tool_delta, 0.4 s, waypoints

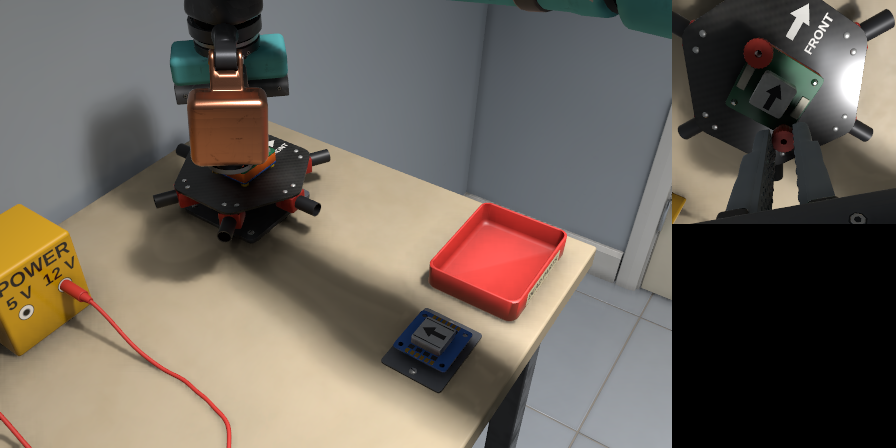R -114 430 646, -1 100 0, 99 1 13, 16. Camera 1329, -2 64 77, 100 2 0

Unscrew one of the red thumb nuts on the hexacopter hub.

R500500500500500444484
